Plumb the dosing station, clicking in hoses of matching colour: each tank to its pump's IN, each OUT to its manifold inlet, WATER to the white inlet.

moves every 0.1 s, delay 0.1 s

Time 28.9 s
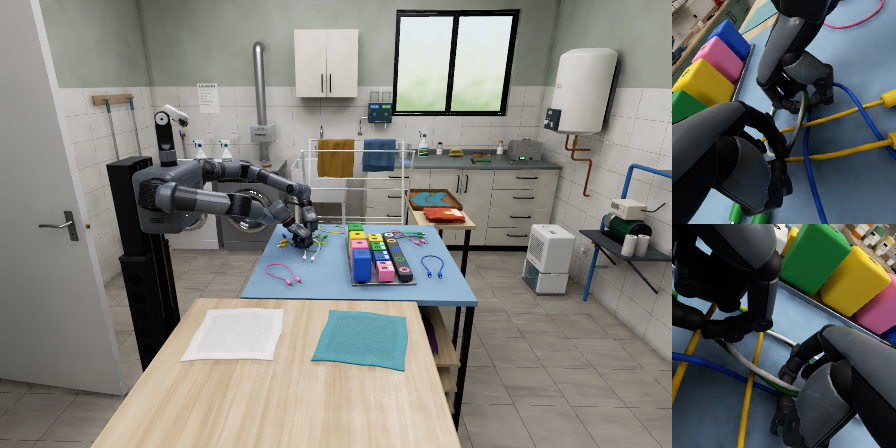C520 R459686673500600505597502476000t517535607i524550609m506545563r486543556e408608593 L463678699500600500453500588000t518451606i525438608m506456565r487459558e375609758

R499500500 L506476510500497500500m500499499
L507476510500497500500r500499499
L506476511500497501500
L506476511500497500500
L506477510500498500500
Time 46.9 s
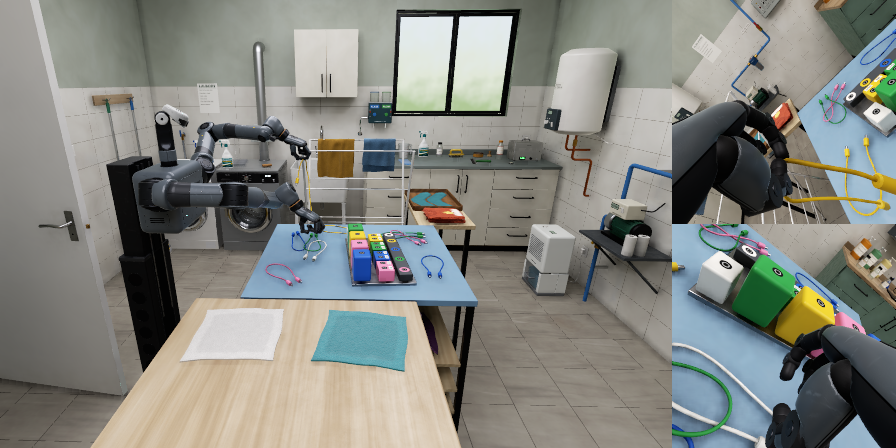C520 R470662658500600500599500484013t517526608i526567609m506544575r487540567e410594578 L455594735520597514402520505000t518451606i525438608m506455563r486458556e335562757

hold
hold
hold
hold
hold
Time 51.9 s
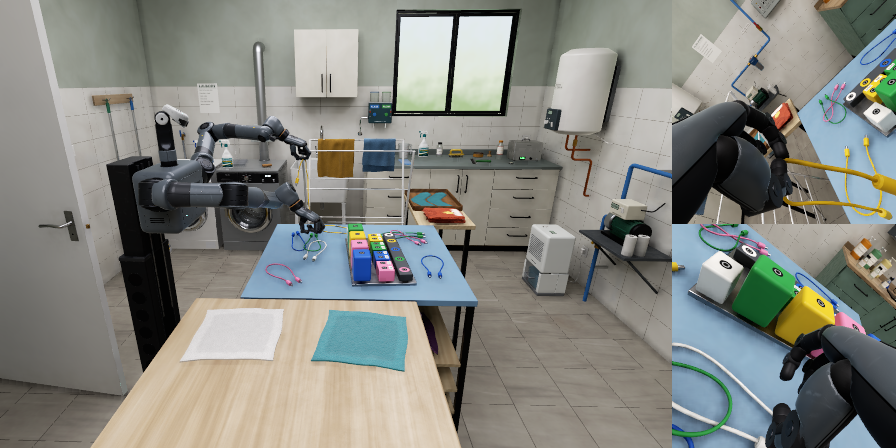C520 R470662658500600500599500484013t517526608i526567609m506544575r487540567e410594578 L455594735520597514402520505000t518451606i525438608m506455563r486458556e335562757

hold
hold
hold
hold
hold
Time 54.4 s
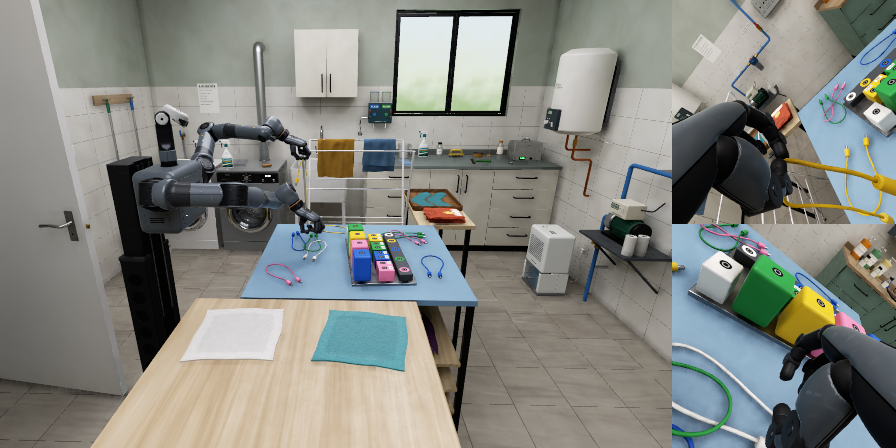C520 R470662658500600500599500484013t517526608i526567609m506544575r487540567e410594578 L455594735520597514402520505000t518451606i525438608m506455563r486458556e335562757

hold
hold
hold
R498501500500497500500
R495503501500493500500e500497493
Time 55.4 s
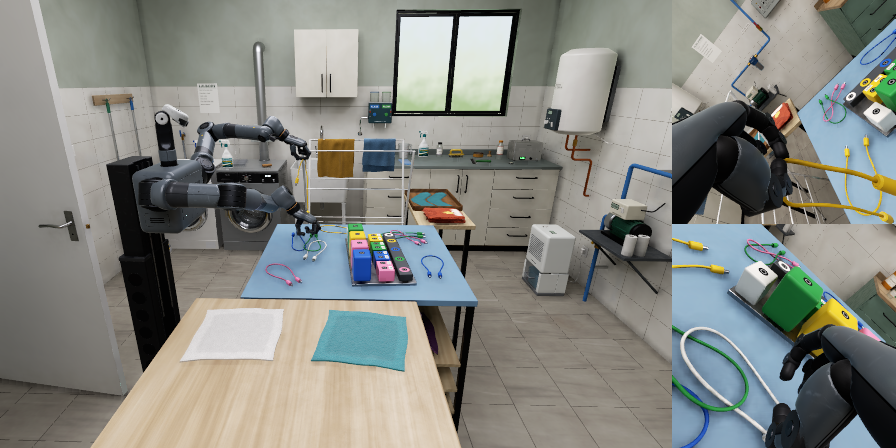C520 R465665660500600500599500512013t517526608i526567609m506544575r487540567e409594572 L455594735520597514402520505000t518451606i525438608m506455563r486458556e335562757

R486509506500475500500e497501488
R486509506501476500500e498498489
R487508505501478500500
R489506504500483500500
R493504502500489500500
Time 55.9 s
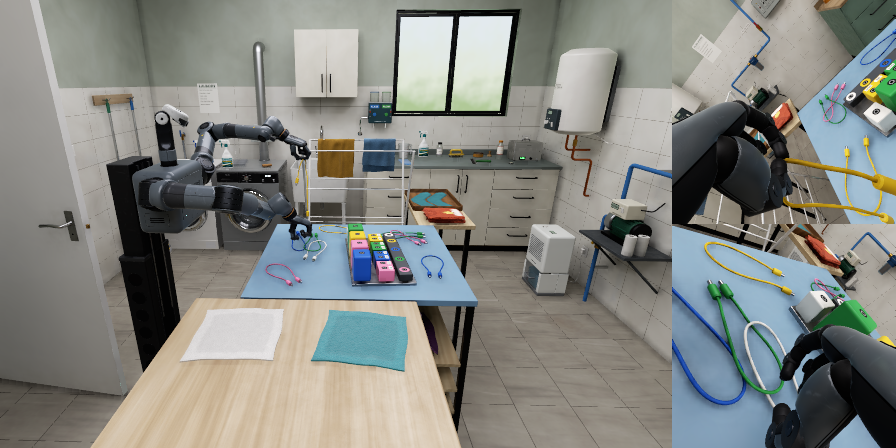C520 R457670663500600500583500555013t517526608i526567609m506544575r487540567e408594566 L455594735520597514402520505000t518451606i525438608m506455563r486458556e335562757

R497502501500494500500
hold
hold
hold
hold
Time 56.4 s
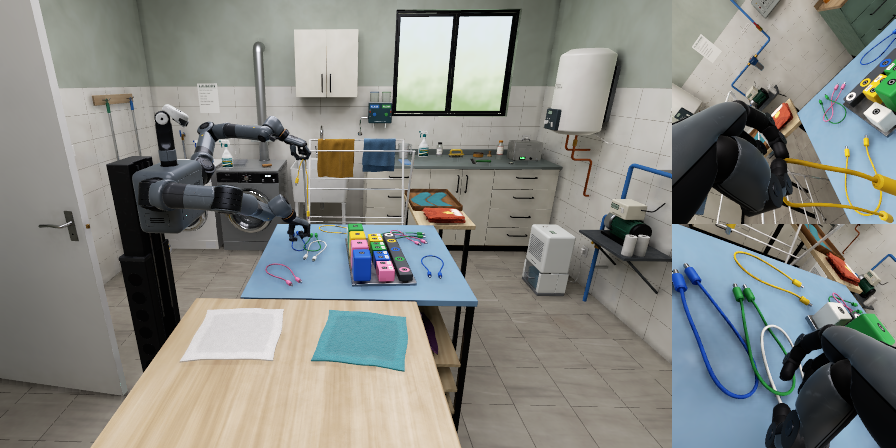C520 R455671663500600499577500564013t517526608i526567609m506544575r487540567e407594565 L455594735520597514402520505000t518451606i525438608m506455563r486458556e335562757

hold
hold
hold
hold
R492514508
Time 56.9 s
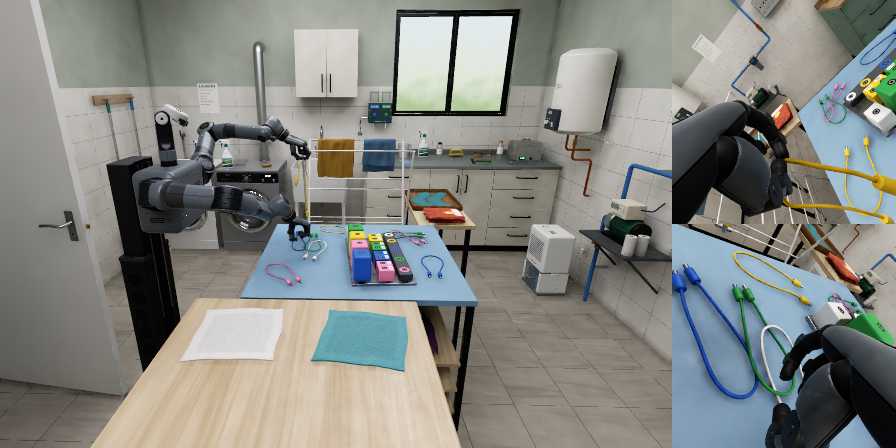C520 R456671663500600500577500564013t517526608i526567609m506544575r487540567e407594565 L455594735520597514402520505000t518451606i525438608m506455563r486458556e335562757

R486528515500501500500
R488532513e502524513
R494528507e500519508
R498523502e499516504
R499517500e499510502
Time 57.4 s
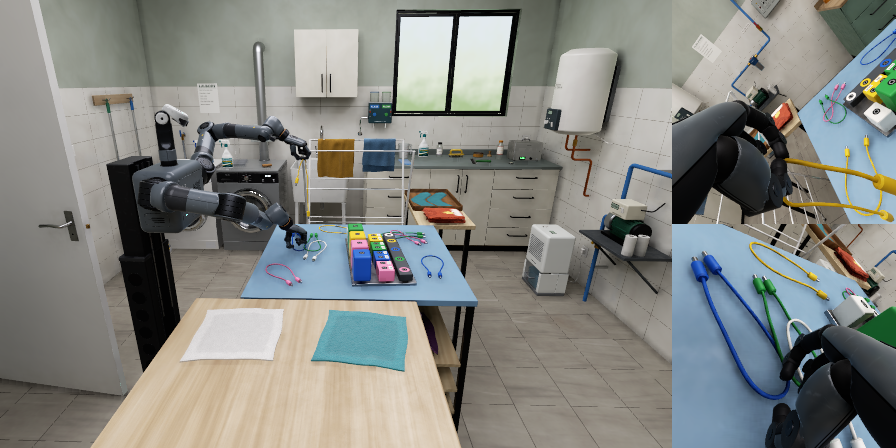C520 R451683668500600499577500563013t517526608i526567609m506544575r487540567e408603570 L455594735520597514402520505000t518451606i525438608m506455563r486458556e335562757

R500509499
hold
hold
hold
Rt500499501i500500501
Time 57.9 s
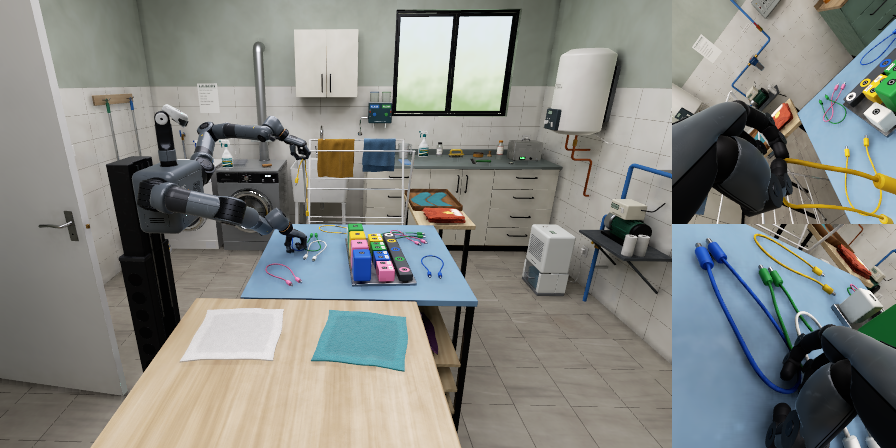C520 R451687668500600500577500563013t517526607i526567608m506544575r487540567e408606571 L455594734520597514402520505000t518451606i525438608m506455563r486458556e335562757

hold
hold
hold
hold
Rt500499501
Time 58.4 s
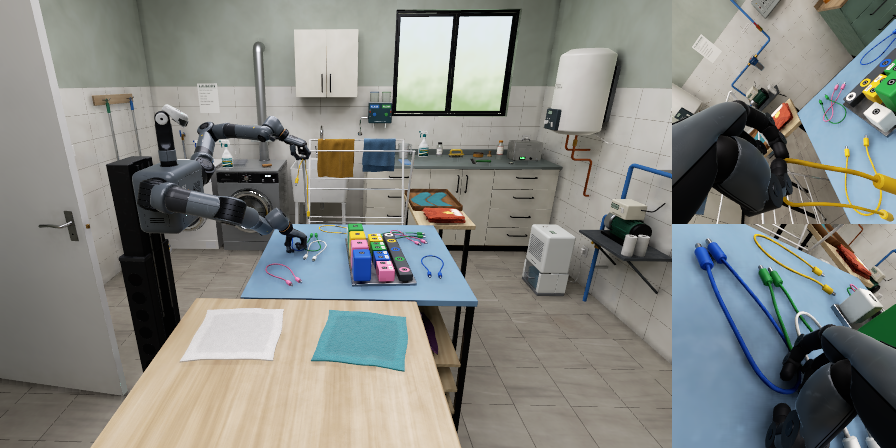C520 R451687668500600500577500563013t517526607i526567609m506544575r487540567e408606571 L455594734520597514402520505000t518451606i525438608m506455563r486458556e335562757

Rt500502501i500498501
Rt500505500i500495500
hold
Ri500495500
Ri500496500
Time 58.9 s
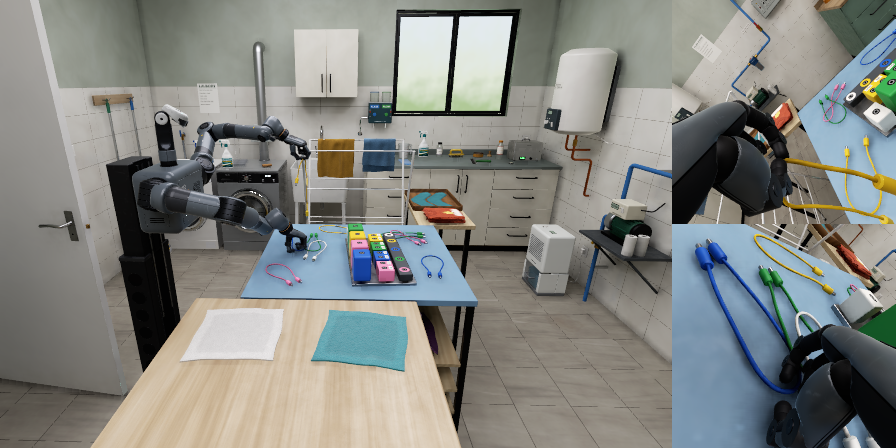C520 R451687668500600500577500563008t517529607i525563609m506544575r487540567e408606571 L455594734520597514402520505000t518451606i525438608m506455563r486458556e335562757

Ri500496501
Rt500502501i500496501
Rt500502501i500496501
Rt500503500i500495500
Rt500504500i500495500
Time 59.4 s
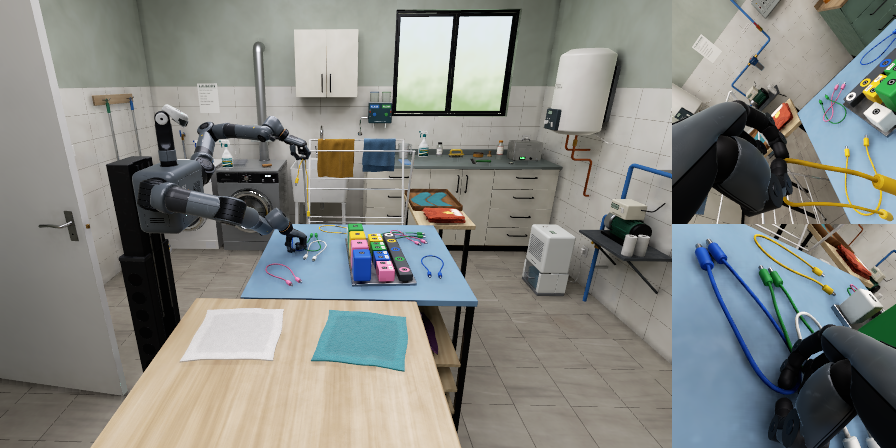C520 R451687668500600500577500563002t517532607i525557609m506544575r487540567e408606571 L455594735520597514402520505000t518451606i525438608m506455563r486458556e335562757

Ri500495500
Rt500503501i500496500
Rt500503501i500496500
Rt500504500i500496499
Rt500502499i500497498
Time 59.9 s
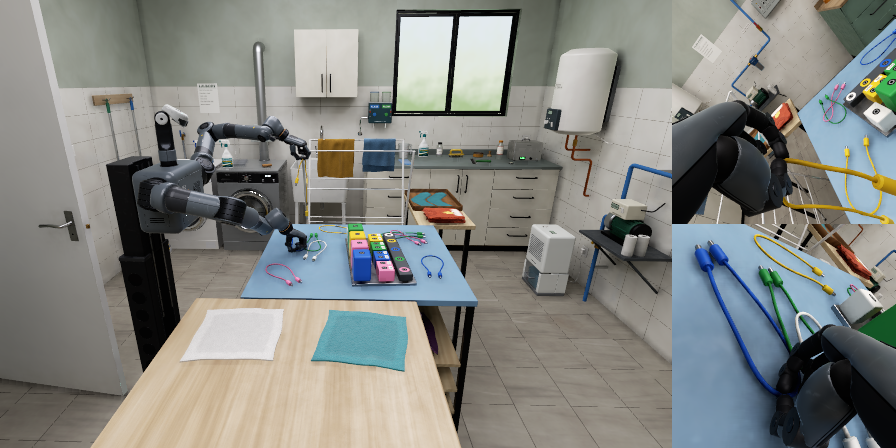C520 R451687668500600500577500563000t518535608i524551609m506544575r487540567e408606571 L455594734520597514402520505000t518451606i525438608m506455563r486458556e335562757

Rt501508496i500492495m500500498r500500498
Rt502514493i499487491m500500497r500500497
Rt502516492i499486490
R500502499i499486490m500500497r500500497
R500497500m500500497r500500497
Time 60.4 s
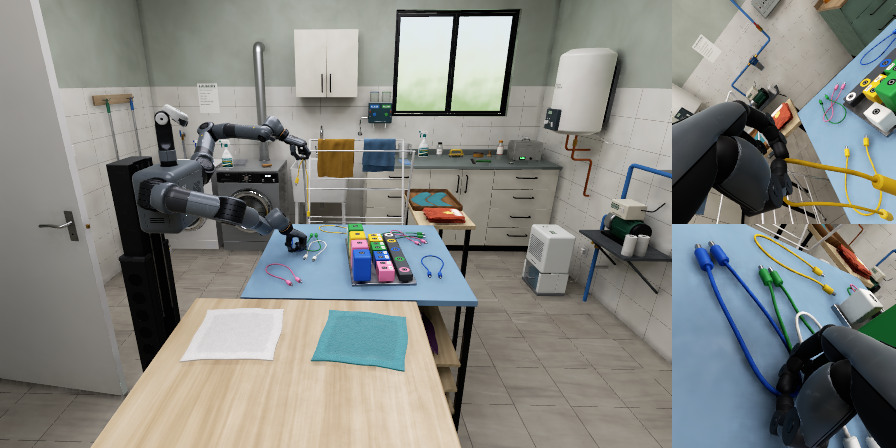C520 R451687668500600500577500563000t518536607i524551609m506544572r487541564e408606571 L455594734520597514402520505000t518451606i525438608m506455563r486458556e335562757

R500491500m500500497
R500485500m500500497r500500497
R499482499m500500497
R499484499m500500497r500500497
R498488500m500500497r500501497
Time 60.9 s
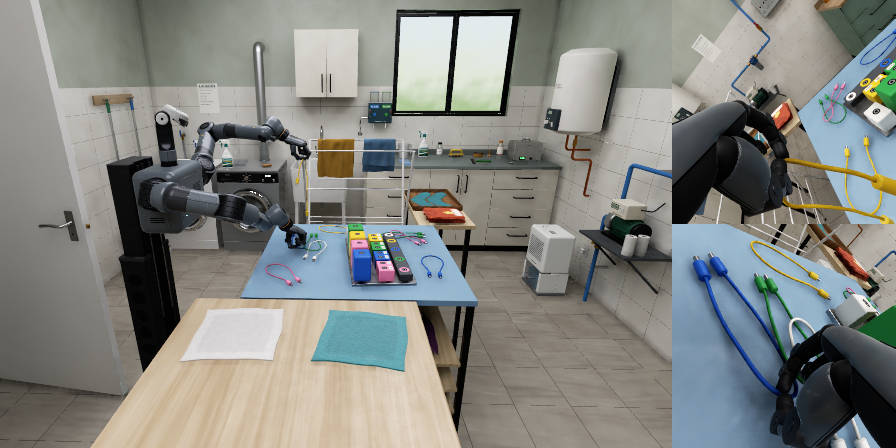C520 R451682668500600500577500563000t518536607i524551609m506544568r487541560e408602569 L455594735520597514402520505000t518451606i525438608m506455563r486458556e335562757

R497484501500499499500m500500497
R496476501500498499500m500501498
R494469501501498499500r500501499e500478494
R493464501501498498500m500501499 Le500501501
R492463501500498498500
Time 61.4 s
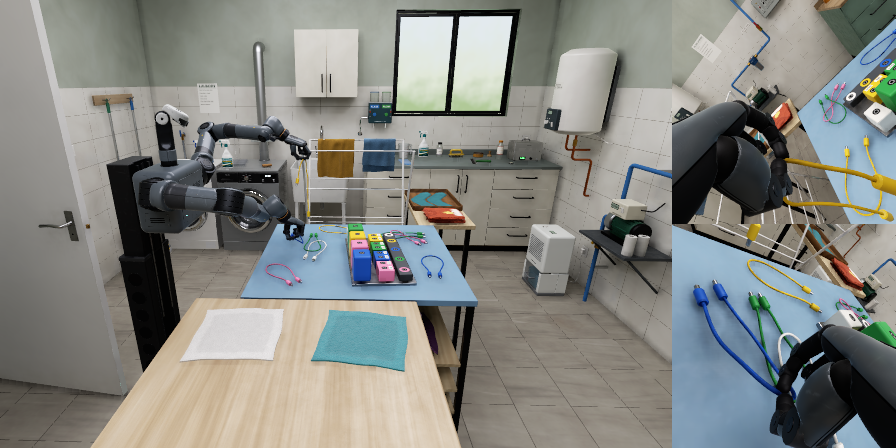C520 R449671669501600500576499565000t518536607i524551609m506545564r487542557e408595567 L455594735520597514402520505000t518451606i525438608m506455563r486458556e335562757

R492463501500497498500r500501500
R493462501500497498500
R493463501500498499500e496476497
R493463501500498499500e495476497
R492462501500497498500e494477496
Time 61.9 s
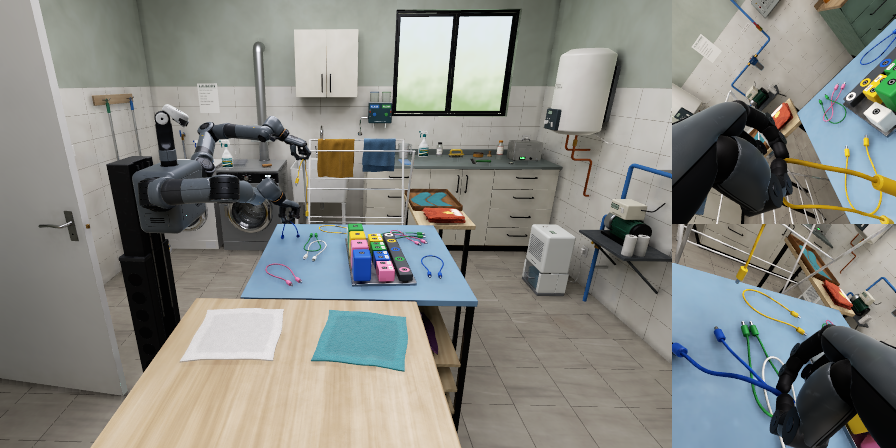C520 R445650669505600501573496568000t518536607i524551609m506545563r486543557e406583564 L455594735520597514402520505000t518451606i525438608m506455563r486458556e335562757

R493463500500497498500e493478495
R494463500500498498500e493480495
R496465497500498498500e492482494
R498467494500497497500e491483491
R502469490500496496500e490486488
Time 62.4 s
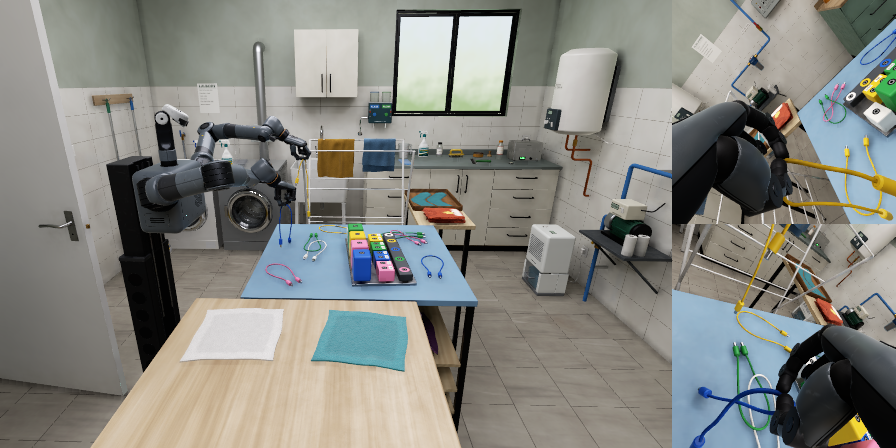C520 R442630669509600502570492571000t518536607i524551609m506545563r486543557e402572561 L455594735520597514402520505000t518451606i525438608m506455563r486458556e335563757

R505472486500495495500e489488486
R507475485500496495500
R508480485500497496500
R506486489500497497500
R504490493500498498500
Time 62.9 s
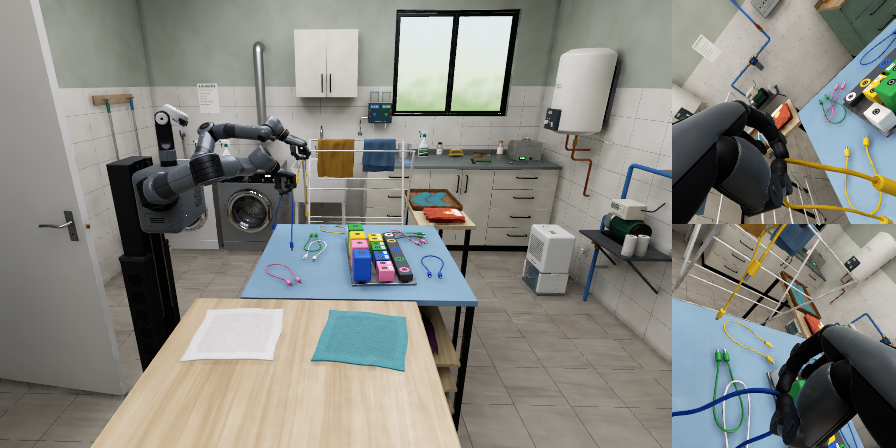C520 R445616662517598503563487576000t518536607i524551609m506545563r486543557e397566553 L455594734520597514402520505000t518451606i525438608m506455563r486458556e335563757

R501495496499499499500
hold
R500500500
hold
hold
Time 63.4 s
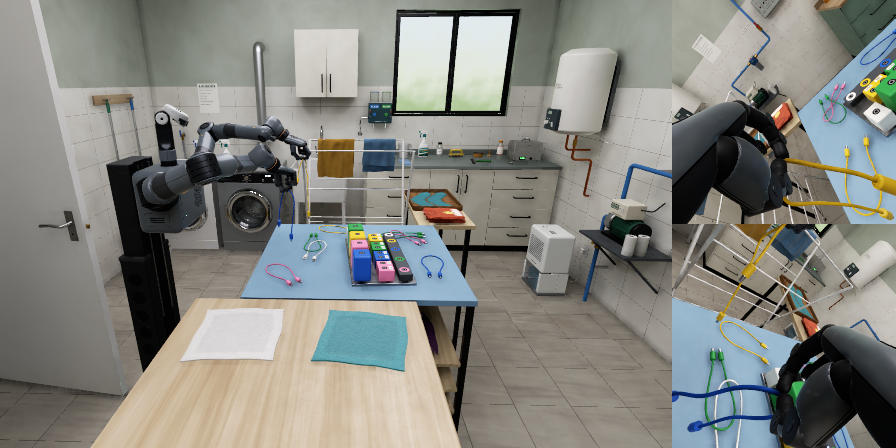C520 R446613660519598503561486578000t518536607i524551609m506545563r486543557e395565552 L455594735520597514402520505000t518451606i525438608m506455563r486458556e335563757

hold
hold
hold
hold
hold
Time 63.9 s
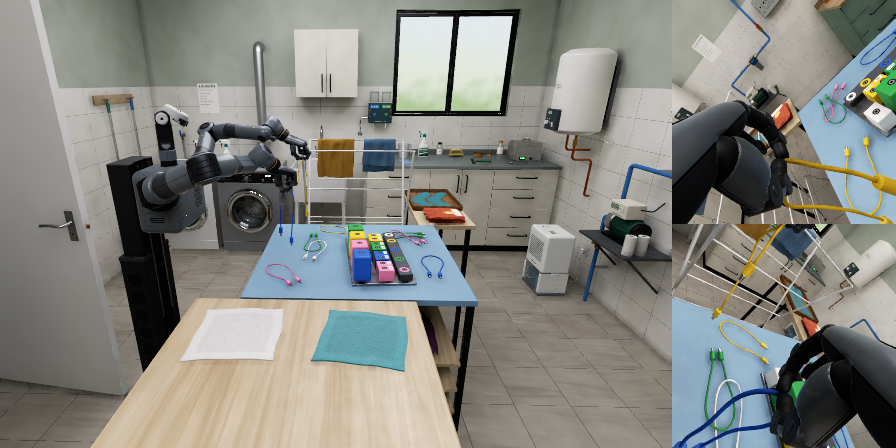C520 R446613660519598503561486578000t518536607i524551609m506545563r486543557e396565552 L455594735520597514402520505000t518451606i525438608m506455563r486458556e335563757

hold
hold
hold
R501500497
R503500493500499500500
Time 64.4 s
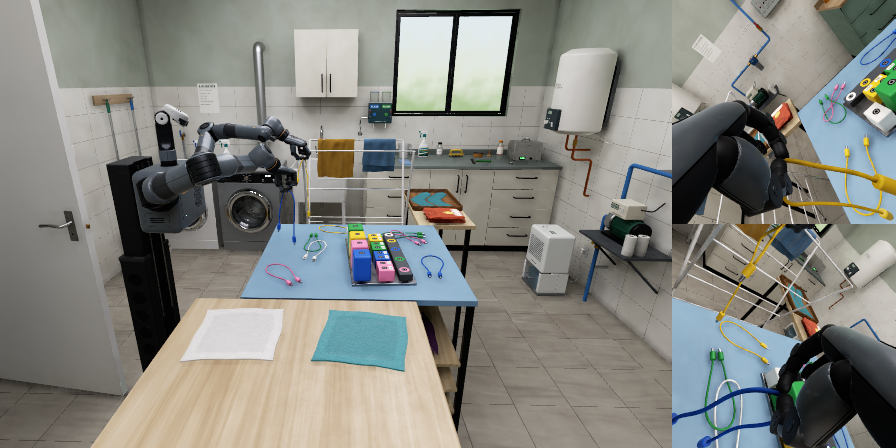C520 R446613660519598503562486578000t518536607i524551609m506545563r486543557e396565552 L455594735520597514402520505000t518451606i525438608m506455563r486458556e335563757

R505500488500497500500
R507500482499496500500
R511500474498496500500
R514500468498495501500
R517500462498493501500e486502481
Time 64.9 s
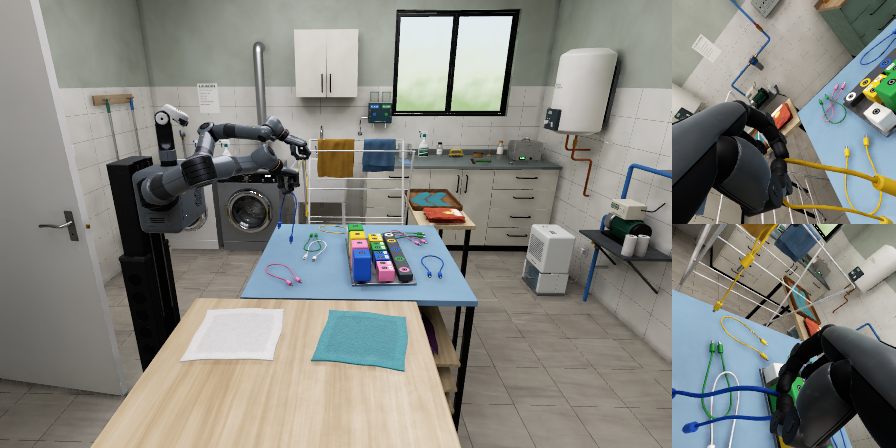C520 R450613652519598502557487581000t518536607i524551609m506545563r486543557e393566546 L455594735520597514402520505000t518451606i525438608m506455563r486458556e335563757

R519500458498492501500e486503482
R520500455497492501500e488506483
R521500454497491501500e491508486
R521500454497491501500e492508488
R520500454496492501500
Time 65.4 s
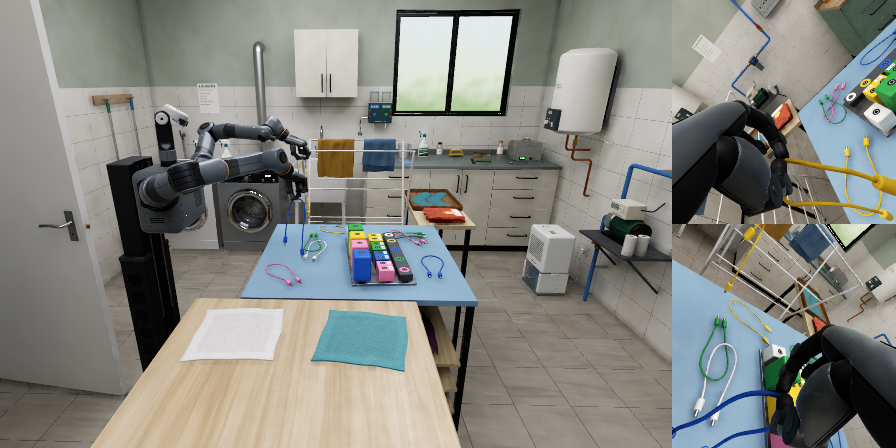C520 R461614629517599501545492589000t518536607i524551609m506545563r486543557e386569537 L455594734520597514402520505000t518451606i525438608m506455563r486458556e335563757

R520500454496492501500
R520501454497491501500
R521501454497491501500
R521501454496491501500e504506502
R520501455496491501500e506504505
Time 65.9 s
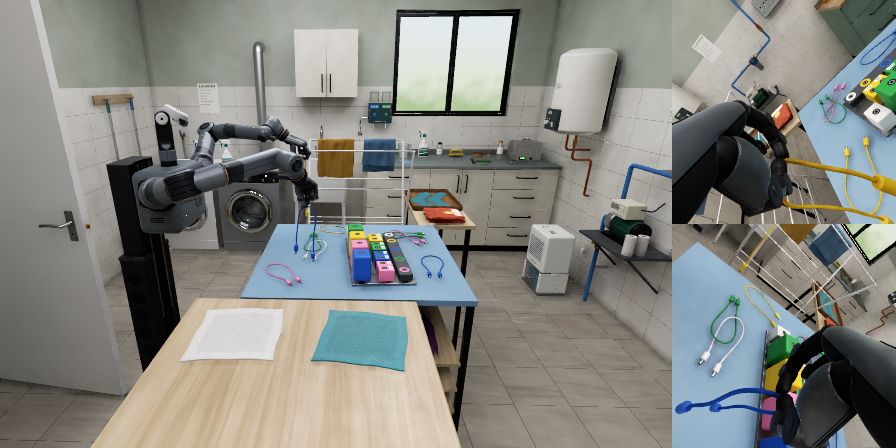C520 R472614604515599498530497595000t518536607i524551609m506545563r486543557e385575533 L455594734520597514402520505000t518451606i525438608m506455563r486458556e335563757

R519501457497492500500e508505506
R517504462497493500500
R515507466497494501500
R513511473498495501500
R510515480498496501500
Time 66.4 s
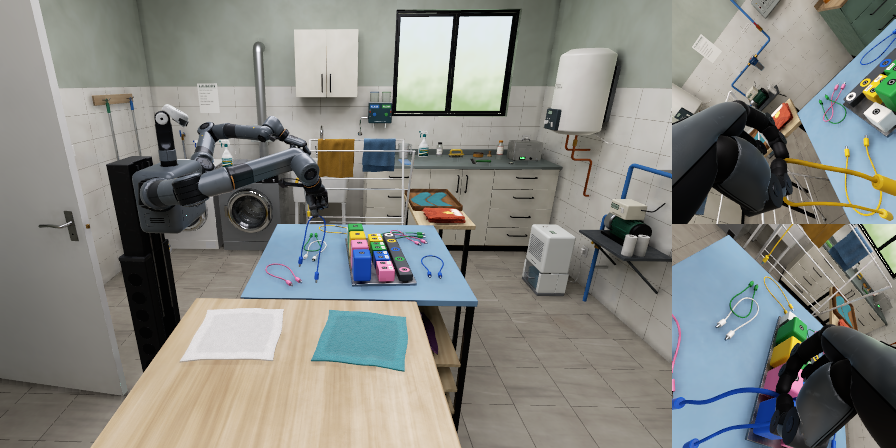C520 R482616582514599496516502599000t518536607i524551609m506545563r486543557e390578537 L455594734520597514402520505000t518451606i525438608m506455563r486458556e335563757

R507520488498497500500
R504524497499498500500
R501528505500499501500
R500530513500499501500e504509502
R500533519500498502500e504510505
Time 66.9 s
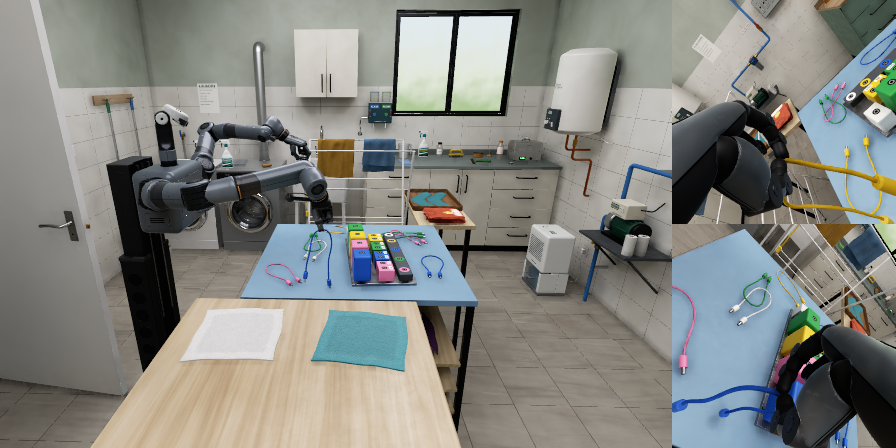C520 R485628577513599495510504599000t518536607i524551609m506545563r486543557e394584539 L455594734520597514402520505000t518451606i525438608m506455563r486458556e335563757

R500534524501498502500e507512507
R500536528501498502500e508514509
R499536530501498502500e510515511
R499537531501498503500e511515515
R500537532501498503500e513517518
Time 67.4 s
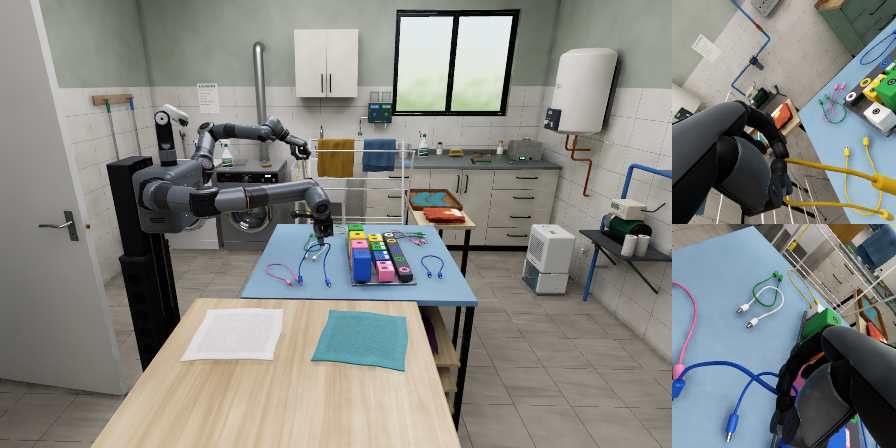C520 R485647591509600497506503600000t518536607i524551609m506545563r486543557e398591544 L455594735520597514402520505000t518451606i525438608m506455563r486458556e335563757

R500537533501497502500
R499537533501497502500
R499536533501498503500
R499535532501498503500
R500532531501498502500
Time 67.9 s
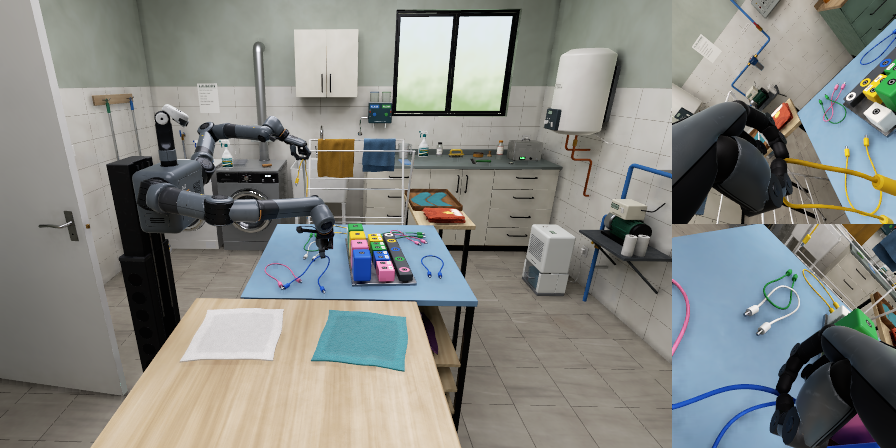C520 R484667609503600498501502600000t518536607i524551609m506545563r486543557e404601556 L455594734520597514402520505000t518451606i525438608m506455563r486458556e335563757

R500528530
R500523527500499501500
R499519523e504508525
R499515519e504505520
R500510515501499500500
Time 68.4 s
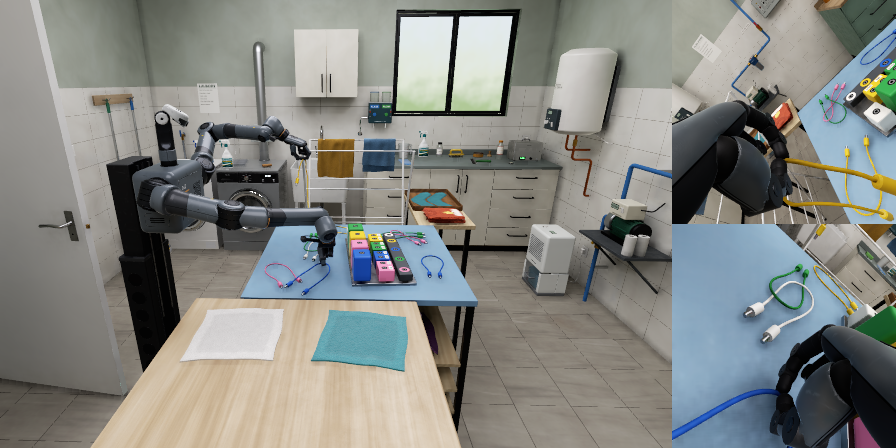C520 R483682624500600499499501600000t518536607i524551609m506545563r486543557e407610572 L455594735520597514402520505000t518451606i525438608m506455563r486458556e335563757

R500506510
R500503506i499486490
R500501503t501507496i500495495m500499503r500499502
Rt499493501i501512500m500498507r500497506
Rt499482501i502524500m500499507r500499507
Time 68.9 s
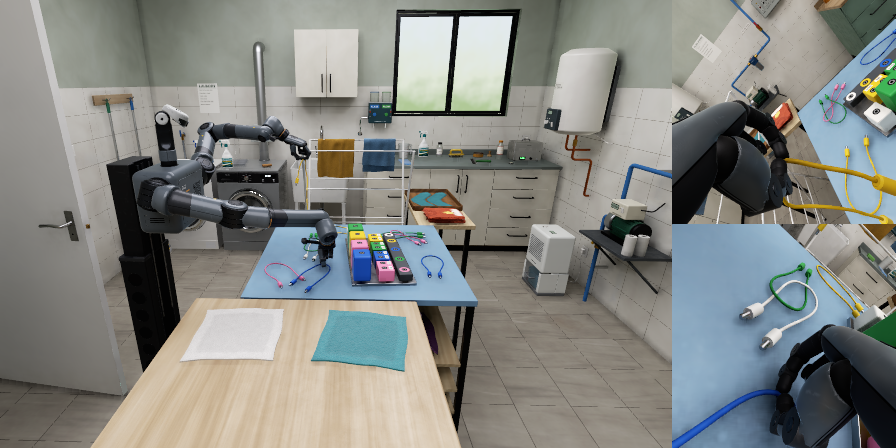C520 R483685630499600500498500600000t518536607i524551609m506545564r486543557e408611578 L455594735520597514402520505000t518451606i525438608m506455563r486458556e335563757

Rt499478502i502526501m500499508r500498507
Ri502516500m500500506r500499505
Rt500494499
hold
R499500500
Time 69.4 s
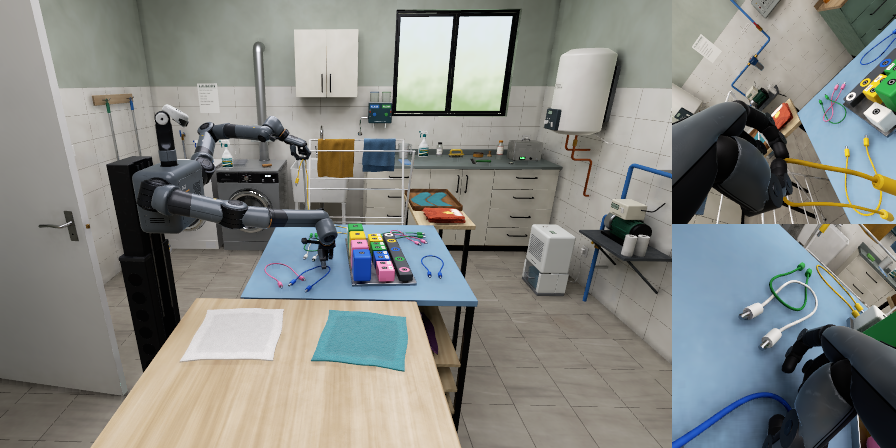C520 R483685630500600500498500600029t517515609i527577609m506543575r487540566e408611577 L455594734520597514402520505000t518451606i525438608m506455563r486458556e335563757

hold
Ri500499500
hold
hold
hold
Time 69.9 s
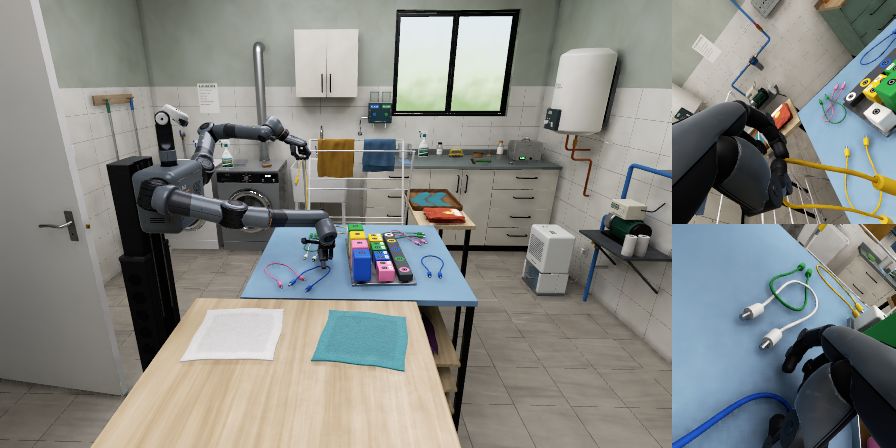C520 R483685629500600500498500600028t517516608i527577609m506543575r487540567e408611577 L455594734520597514402520505000t518451606i525438608m506455563r486458556e335563757

hold
R500495500
R500489500
R499481499500502500500
R497476499500503500500t500502500i500498500
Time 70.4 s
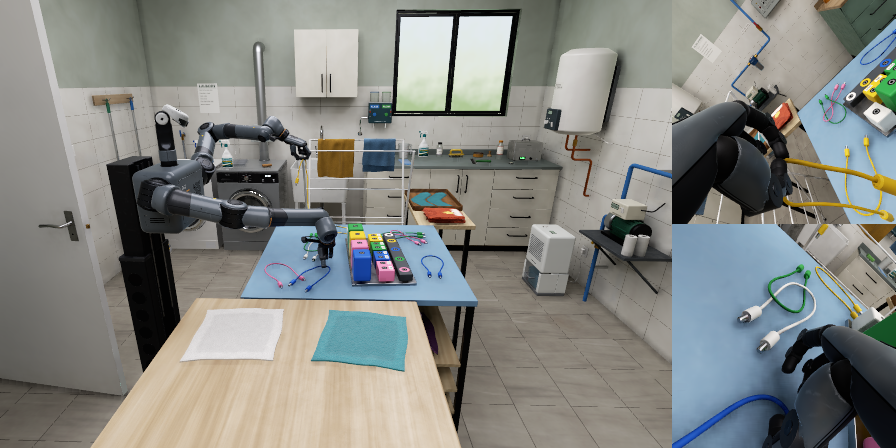C520 R483683630500600500498500600028t517516608i527577609m506543575r487540567e408610576 L455594735520597514402520505000t518451606i525438608m506455563r486458556e335563757

R491477497500508500500t501504500i500496500m500500499
R483482496500514500500t500502500i500498500m500501500e490477455
R476488493500520500500t500502500i500498500
R470492492500524500500t500506499i499494499m500500498r500501498 L499499499
R467495493501525500500t500503500i500497500m500499500r500501500
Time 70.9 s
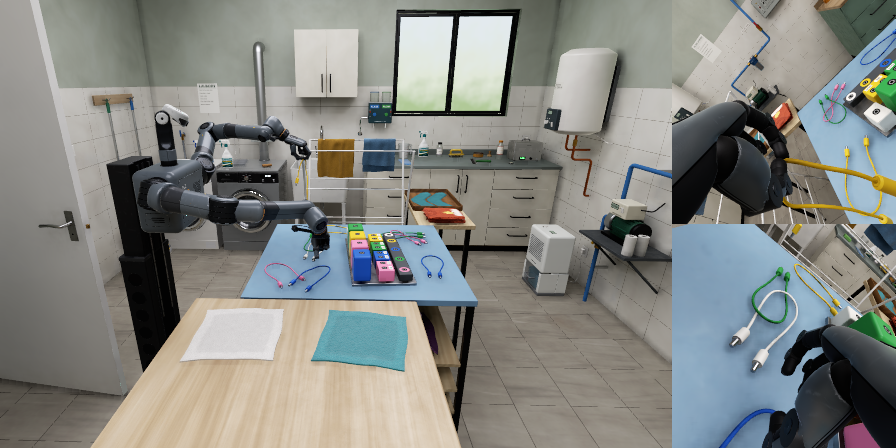C520 R477673627500600499519501598024t517518608i526574609m506544575r487540567e404599556 L455594735520597514402520505000t518451606i525438608m506455563r486458556e335562757

R467495495501525501500t500503499i500497499m500500499r500500499
R468496495501524502500t500501501i500499501m500500501r500500501
R470496496501523501500t500501500i500497500e482488478
R470497495501524501500t500505499i499493498m500500498r500500498
R470497493501526501500t500503500i500498500m500500501r500500501
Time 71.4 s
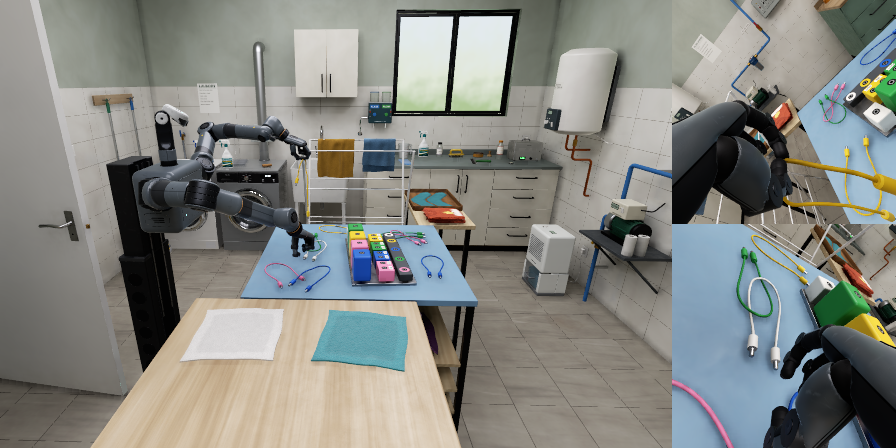C520 R461670623500600499561501579017t517523608i526569609m506544574r487540566e394584540 L455594735520597514402520505000t518451606i525438608m506455563r486458556e335562757

R474495493501523500500t500504499i500497499m500500499r500499500
R481495495500518499500t500499501i500502502m500500502r500500502
R488497497500512500500t500499500i500502501
Rm500500501
hold
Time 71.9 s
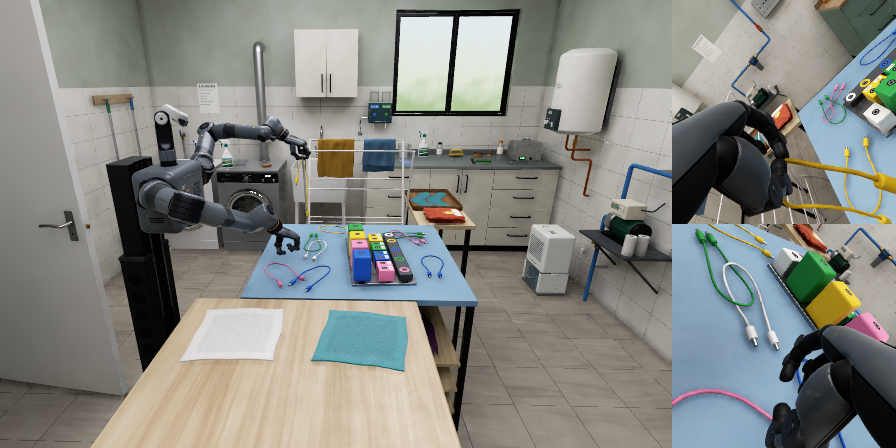C520 R448668620500600500586500552013t517526607i526566609m506544575r487540567e386590531 L455594734520597514402520505000t518451606i525438608m506455563r486458556e336563757

hold
hold
hold
hold
hold
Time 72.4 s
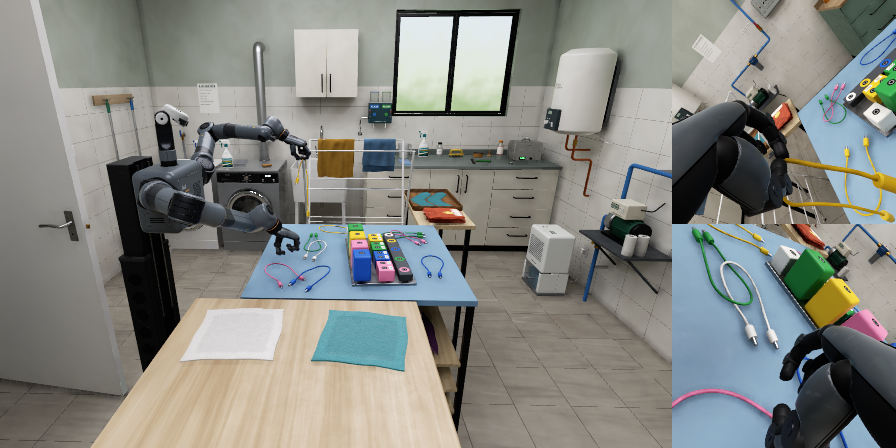C520 R448668620500600500586500551014t517525607i526567609m506544575r487540567e386590531 L455594734520597514402520505000t518451606i525438608m506455563r486458556e335563757

hold
R500500500
hold
hold
hold
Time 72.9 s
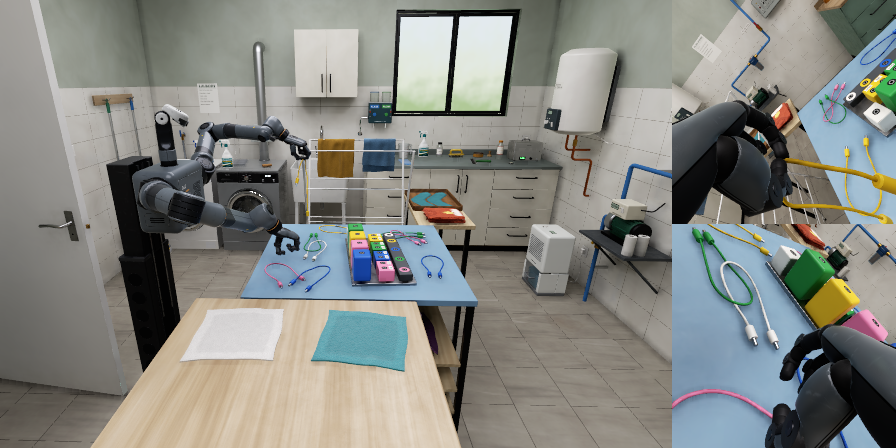C520 R448668620500600500586500551014t517525607i526567609m506544575r487540567e386590531 L455594734520597514402520505000t518451606i525438608m506455563r486458556e335563757

hold
hold
hold
hold
hold
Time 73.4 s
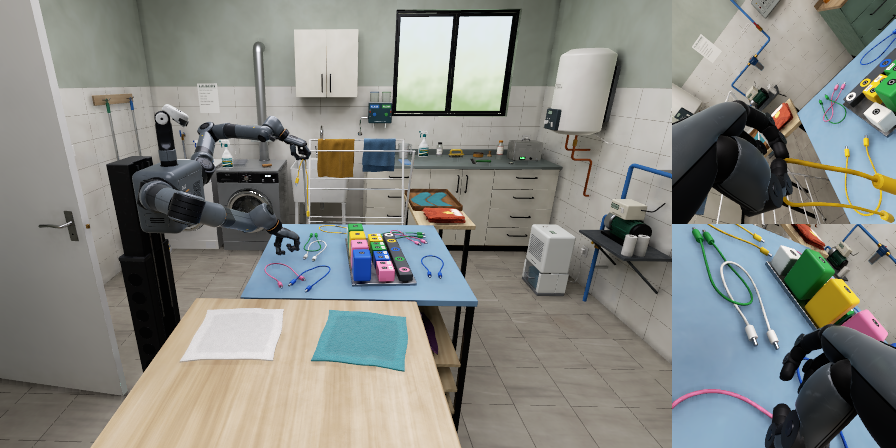C520 R448668620500600500586500551014t517525607i526567609m506544575r487540567e386590531 L455594734520597514402520505000t518451606i525438608m506455563r486458556e335563757

hold
hold
hold
hold
hold
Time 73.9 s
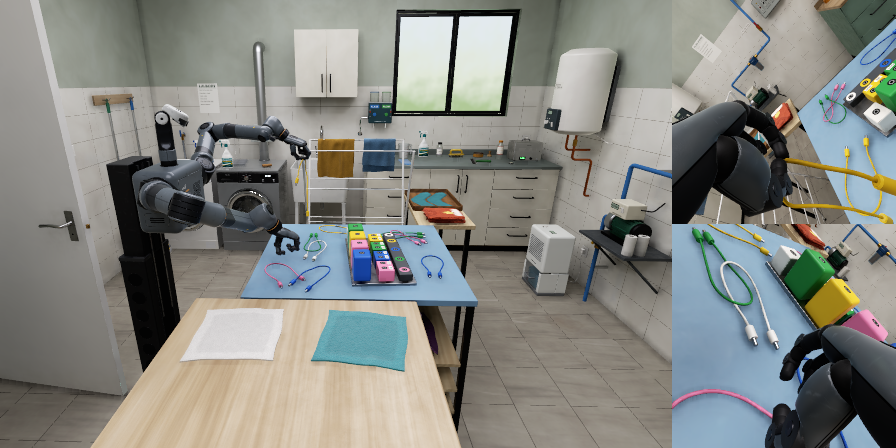C520 R448668620500600500586500551014t517525607i526567609m506544575r487540567e386590531 L455594734520597514402520505000t518451606i525438608m506455563r486458556e335563757

hold
hold
hold
hold
hold
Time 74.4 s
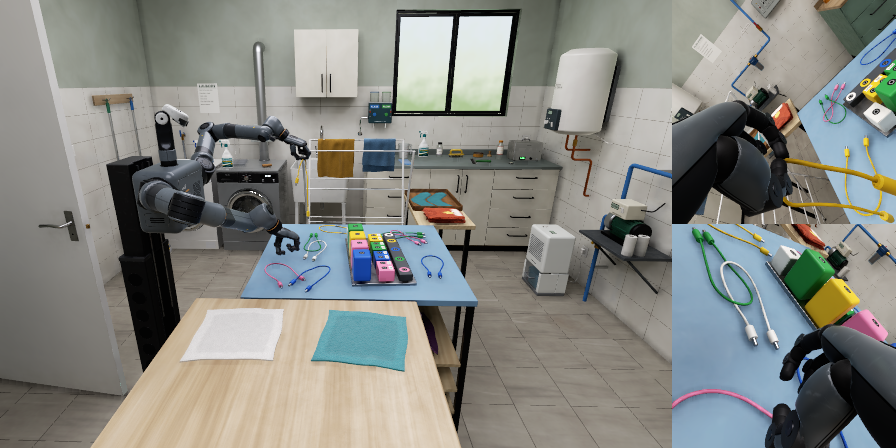C520 R448668620500600500586500551014t517525607i526567609m506544575r487540567e386590531 L455594734520597514402520505000t518451606i525438608m506455563r486458556e335563757

hold
hold
hold
hold
hold
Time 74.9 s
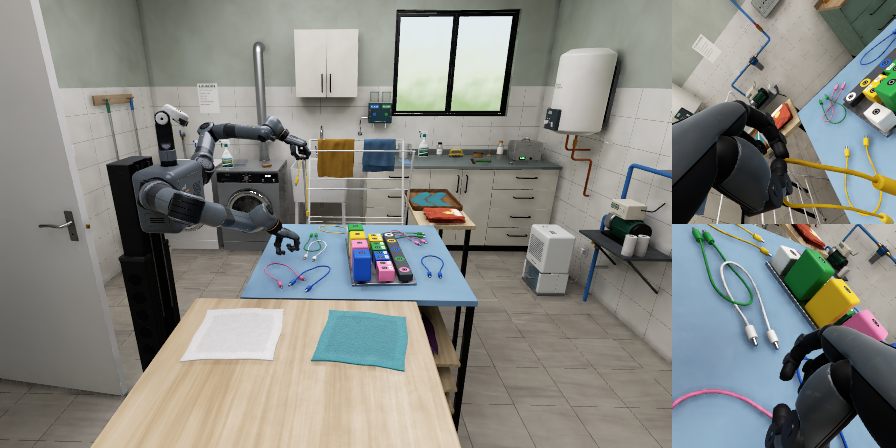C520 R448668620500600500586500551014t517525607i526567609m506544575r487540567e386590531 L455594734520597514402520505000t518451606i525438608m506455563r486458556e335563757

hold
hold
hold
hold
hold
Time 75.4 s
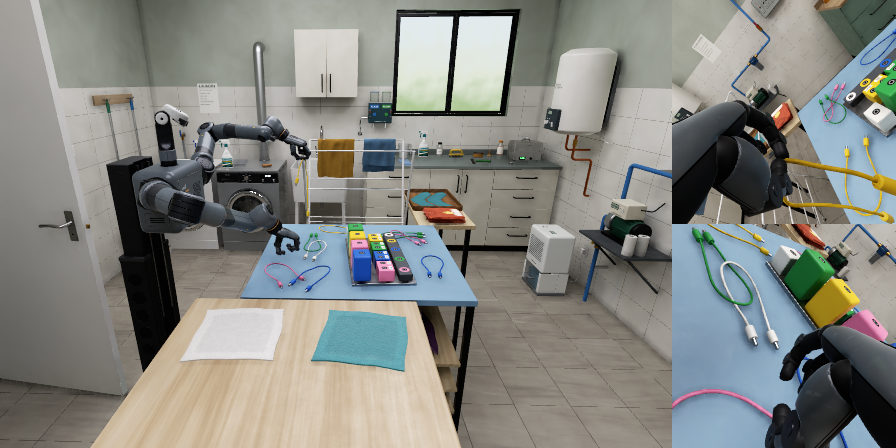C520 R448668620500600500586500551014t517525607i526567609m506544575r487540567e386590531 L455594734520597514402520505000t518451606i525438608m506455563r486458556e335563757

hold
hold
hold
hold
hold
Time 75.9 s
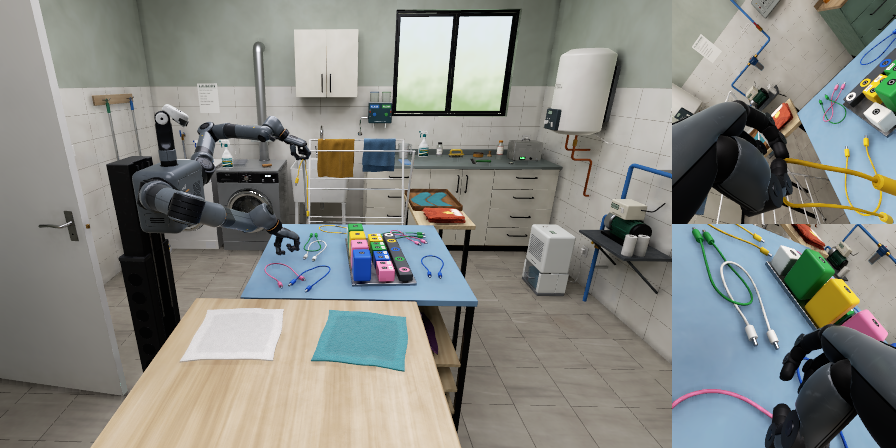C520 R448668620500600500586500551014t517525607i526567609m506544575r487540567e386590531 L455594734520597514402520505000t518451606i525438608m506455563r486458556e335563757

hold
hold
hold
hold
hold
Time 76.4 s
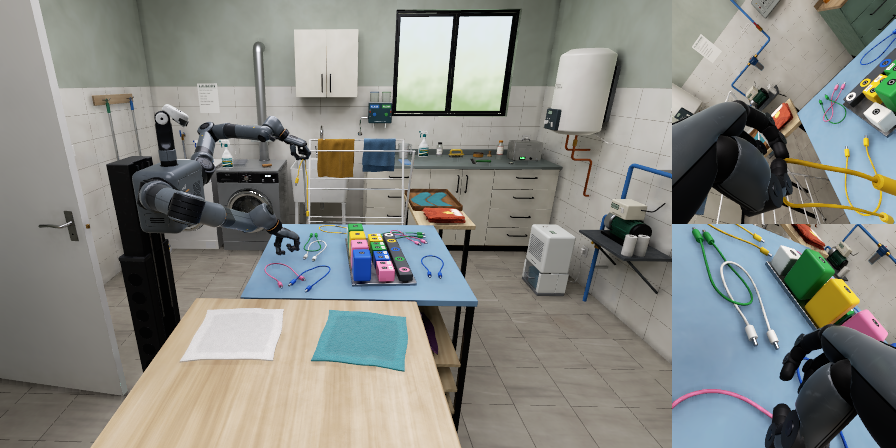C520 R448668620500600500586500551014t517525607i526567609m506544575r487540567e386590531 L455594734520597514402520505000t518451606i525438608m506455563r486458556e335563757

hold
hold
R497513507500501500500
R494525514500503500500
R494530515500503500500e513522512
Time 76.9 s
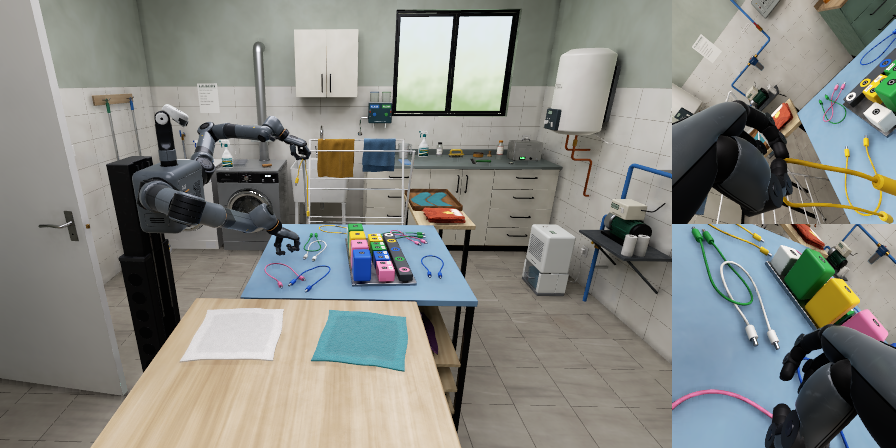C520 R448670621500600500586500551014t517525607i526567609m506544575r487540567e387592531 L455594734520597514402520505000t518451606i525438608m506455563r486458556e335563757

R496528512500502500500
R497524507
R499520502
R499516500
R499513500
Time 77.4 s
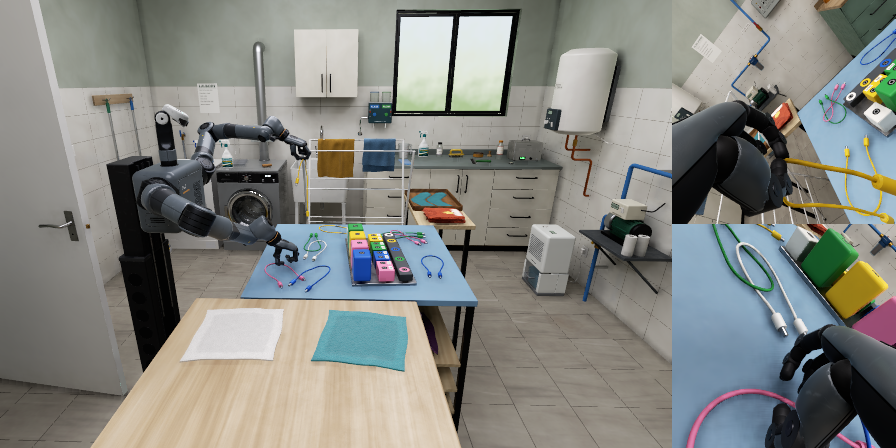C520 R446684626499600500588501548014t517525607i526567609m506544575r487540567e391603536 L455594735520597514402520505000t518451606i525438608m506455563r486458556e335562757

R500507500
hold
Rt500500501
hold
Ri500501501
